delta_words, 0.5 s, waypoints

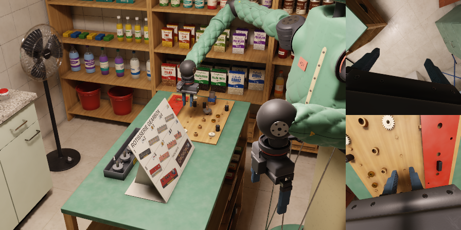R 55 1017 1870, -1 100 1, -95 -1 32, 28. L 215 648 731, 0 100 0, 33 0 -94, 110. Base. Camera 1135, -1 50 86, 100 3 0

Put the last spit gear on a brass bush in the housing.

R right 113 down 20 away 70 tipaway 0 L right 1 tipaway 0 B500500501
